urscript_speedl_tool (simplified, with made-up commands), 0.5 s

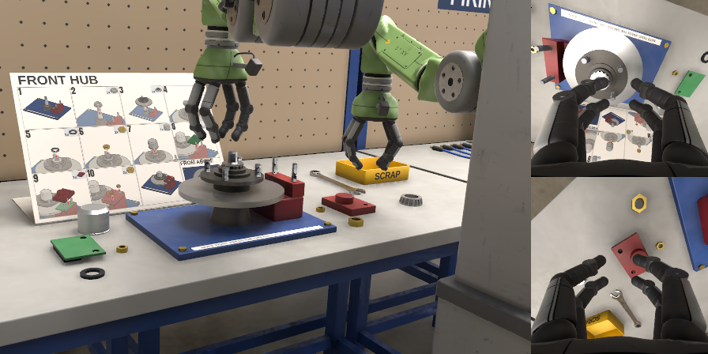R 233 254 1218, 0 100 0, -100 0 -5, 37, tips 18 -26 147, 18 26 147, -18 26 147, -18 -26 147. L -75 178 1047, -1 100 0, -69 0 -72, 31, tips 18 23 146, 18 -23 146, -18 -23 147, -18 23 147. Base. Camera 364, 1 24 97, 100 -5 0

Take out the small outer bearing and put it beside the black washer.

right: speedl(in_tool([0.000, -0.001, 0.000, 0.00, 0.00, 0.00]), a=5)
right: rq_move(180)
right: set_thumb([0.000, 0.000, 0.000])
right: set_index([0.000, 0.000, 0.000])
right: set_middle([0.000, 0.000, 0.000])
right: set_ring([0.000, 0.000, 0.000])
left: speedl(in_tool([-0.008, -0.073, 0.013, 0.00, 0.00, -0.06]), a=5)
left: rq_move(193)
left: set_thumb([0.000, 0.000, 0.000])
left: set_index([0.000, 0.000, 0.000])
left: set_middle([0.000, 0.000, 0.000])
left: set_ring([0.000, 0.000, 0.000])
set_base([0.000, 0.000, 0.000])
